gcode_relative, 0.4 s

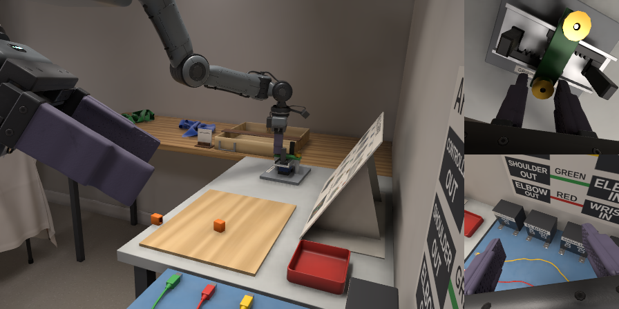R 374 -435 1178, 79 27 -55, 38 -92 9, 94. L 380 604 914, 0 -1 -100, 4 -100 1, 34. Base. Camera 506 -677 1263, -22 94 -28, 97 23 3

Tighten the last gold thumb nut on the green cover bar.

T2 G91 G1 X0.0 Y0.0 Z0.0 A0.0 B0.0 C0.0 S0.0
